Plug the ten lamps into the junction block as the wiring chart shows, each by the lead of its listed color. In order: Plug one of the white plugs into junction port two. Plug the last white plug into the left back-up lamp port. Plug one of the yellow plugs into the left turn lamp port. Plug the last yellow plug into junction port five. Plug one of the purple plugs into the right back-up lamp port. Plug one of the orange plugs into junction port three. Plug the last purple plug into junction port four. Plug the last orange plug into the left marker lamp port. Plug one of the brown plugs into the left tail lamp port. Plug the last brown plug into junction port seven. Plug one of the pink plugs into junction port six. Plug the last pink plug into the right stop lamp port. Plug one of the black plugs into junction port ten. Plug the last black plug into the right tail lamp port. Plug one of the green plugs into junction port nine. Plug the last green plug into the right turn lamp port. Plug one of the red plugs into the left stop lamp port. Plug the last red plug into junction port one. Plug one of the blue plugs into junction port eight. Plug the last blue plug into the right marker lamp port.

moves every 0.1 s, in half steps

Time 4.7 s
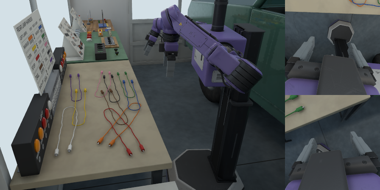C527 R504629664458591499498500600094e604593696 L526595488498600508495492600094e582576430

L445592459513492522500
L442598446510492529500
Re498500501 L444600434504494533500e578562497
L450594421496496535500e583548502
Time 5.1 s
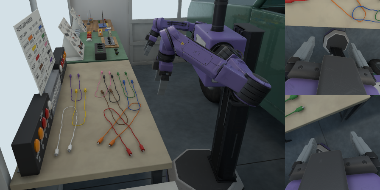C527 R504629663458591499498500600094e604593696 L517611480483597515493484598094e591587429

L459586413487500536500e584536508
L468574412480502533500e582526509
L478560417478504530500e573518512
L487544428477504523500e563508511
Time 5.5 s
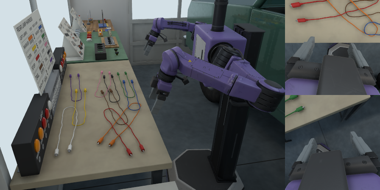C527 R504629663458591499498500600094e604593696 L510625466465594507496491600094e605592430

L492530444481504519500e548504511
L497516464
L499508482494500506500
L500502496497500502500
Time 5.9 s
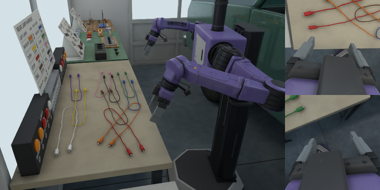C527 R504629663458591499498500600094e604593696 L510629458458591500498499600094e611593431

L500500500
hold
L500500500
hold
B500500493
